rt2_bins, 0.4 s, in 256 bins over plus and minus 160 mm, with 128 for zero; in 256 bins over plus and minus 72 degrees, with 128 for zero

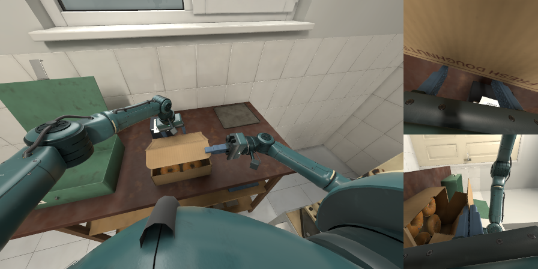R 388 -105 184, 4 100 1, -17 0 99, 1. L 614 5 70, 18 -13 -98, 1 99 -14, 85. Base. Head -13 45. Camera 109 -18 556, 69 -16 -71, -22 -97 0

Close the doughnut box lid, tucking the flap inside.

0 132 128 118 128 99 128 255 128 128 128 128 128 128 59 128 128 128 128 128
